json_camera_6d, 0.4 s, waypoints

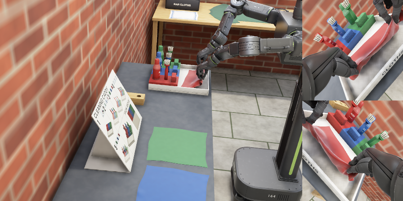R 318 -221 2255, -4 86 50, -100 0 -9, 0, tips 13 35 106, 21 43 106, 6 45 108, -9 36 47, -18 35 43. L 298 -136 2105, -4 87 50, 94 21 -28, 0, tips 12 -30 106, 19 -41 105, 5 -41 106, -8 -36 47, -18 -36 43. Base. Camera 996, 4 -87 -50
{"right": {"position": [0.318, -0.221, 2.255], "rotation": [0.074, 0.504, -0.860, -0.996, 0.000, -0.086], "gripper": 0.000, "thumb": [0.013, 0.035, 0.106], "index": [0.021, 0.043, 0.106], "middle": [0.006, 0.045, 0.108], "ring": [-0.009, 0.036, 0.047], "little": [-0.018, 0.035, 0.043]}, "left": {"position": [0.298, -0.136, 2.105], "rotation": [0.351, -0.454, 0.819, 0.935, 0.210, -0.285], "gripper": 0.000, "thumb": [0.012, -0.030, 0.106], "index": [0.019, -0.041, 0.105], "middle": [0.005, -0.041, 0.106], "ring": [-0.008, -0.036, 0.047], "little": [-0.018, -0.036, 0.043]}, "base": [0.000, 0.000, 0.000]}

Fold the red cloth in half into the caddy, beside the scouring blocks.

{"right": {"position": [0.320, -0.237, 2.245], "rotation": [0.070, 0.504, -0.861, -0.997, -0.002, -0.082], "gripper": 0.000, "thumb": [0.017, 0.071, 0.087], "index": [0.015, 0.027, 0.098], "middle": [0.003, 0.025, 0.096], "ring": [-0.009, 0.036, 0.047], "little": [-0.018, 0.034, 0.043]}, "left": {"position": [0.300, -0.151, 2.095], "rotation": [0.330, -0.459, 0.825, 0.943, 0.199, -0.267], "gripper": 0.000, "thumb": [0.017, -0.065, 0.088], "index": [0.015, -0.025, 0.097], "middle": [0.003, -0.026, 0.096], "ring": [-0.009, -0.035, 0.047], "little": [-0.018, -0.035, 0.043]}, "base": [0.000, 0.000, 0.000]}
